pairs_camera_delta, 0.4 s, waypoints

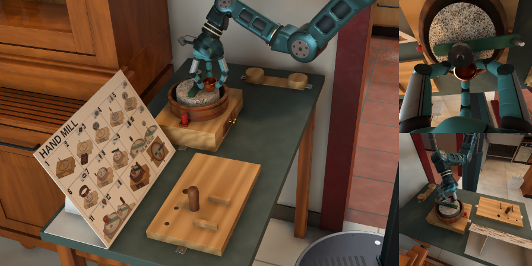R 32 -160 1664, 5 82 57, 86 -33 40, 41, tips 0 -30 152, 26 15 152, -24 14 152. Base. Camera 1785, -6 -82 -57

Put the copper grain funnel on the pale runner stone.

position x=+0 y=+1 z=+1 rotation rx=+0.1 ry=+0.4 rz=+0.4 grip=+2 thumb thumb_x=+0 thumb_y=-1 thumb_z=+0 index index_x=+1 index_y=+0 index_z=+0 middle middle_x=-1 middle_y=+0 middle_z=+0 | base forward=+0 left=+0 turn_left=+0.0
